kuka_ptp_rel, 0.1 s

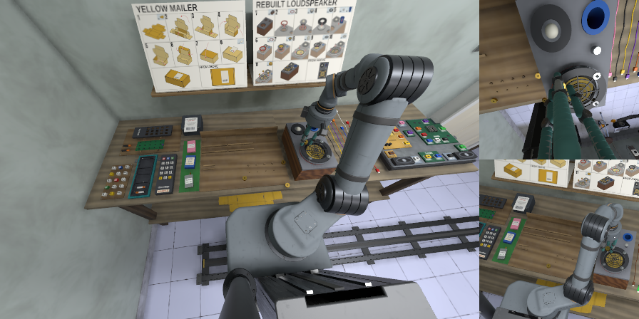R joints 62 -50 24 109 -14 55 -59, 467 -212 991, 0 0 -100, 53 -85 0, 35. Torso joints 794. Base. Camera 8 162 1613, 52 -5 -85, -10 -100 0

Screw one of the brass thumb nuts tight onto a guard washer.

PTP_REL {A1 0.52, A2 -0.48, A3 0.22, A4 -0.39, A5 0.17, A6 0.28, A7 -11.22}
